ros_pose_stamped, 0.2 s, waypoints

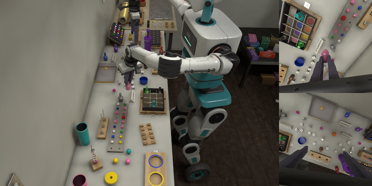R 379 -340 262, 0 0 -100, 0 -100 0, 128. L 473 -12 148, 11 -24 -97, 92 40 0, 14. Base. Camera 578 1018 1029, -12 -72 -69, -99 17 0
right_pose: {position: {x: 0.3789, y: -0.3397, z: 0.2616}, orientation: {x: -1.000, y: 0.000, z: 0.000, w: 0.001}}
right_gripper: {position: 0.1280}
left_pose: {position: {x: 0.4726, y: -0.0121, z: 0.1481}, orientation: {x: 0.545, y: 0.828, z: -0.070, w: 0.110}}
left_gripper: {position: 0.0142}
base: {forward: 0.0000, left: 0.0000, turn_left: 0.000}

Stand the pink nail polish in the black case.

right_pose: {position: {x: 0.3789, y: -0.3399, z: 0.2618}, orientation: {x: -1.000, y: 0.000, z: 0.000, w: 0.000}}
left_pose: {position: {x: 0.4209, y: -0.0144, z: 0.1483}, orientation: {x: 0.587, y: 0.799, z: -0.077, w: 0.102}}
left_gripper: {position: 0.0002}
